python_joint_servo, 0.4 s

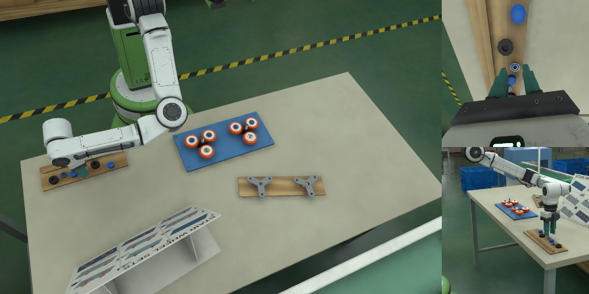R joints -1 63 90 94 -63 -92 -16, 616 -362 46, 0 0 -100, 98 22 0, 33. Torso joints 461. Base. Camera 1234 -175 1041, -45 27 -85, 39 92 8
arm.servo_j([-0.010, 1.108, 1.568, 1.639, -1.105, -1.602, -0.271])
arm.gripper.move(0.033)
torso.move(0.461)
base.move(0.000, 0.000, 0.000)

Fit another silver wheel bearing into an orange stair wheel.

arm.servo_j([-0.012, 1.077, 1.589, 1.612, -1.074, -1.572, -0.254])
arm.gripper.move(0.000)
